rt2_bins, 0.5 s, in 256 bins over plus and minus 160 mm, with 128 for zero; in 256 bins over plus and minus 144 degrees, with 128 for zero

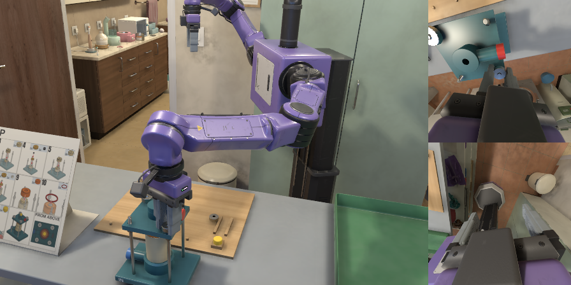R 360 -225 399, 0 0 -100, 0 -100 0, 94. L 517 622 179, 0 0 -100, -66 75 0, 25. Base. Camera 552 1303 676, -17 -90 -41, -98 18 3

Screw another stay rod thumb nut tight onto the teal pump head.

0 128 128 128 128 128 128 0 128 128 127 128 128 128 146 128 128 128
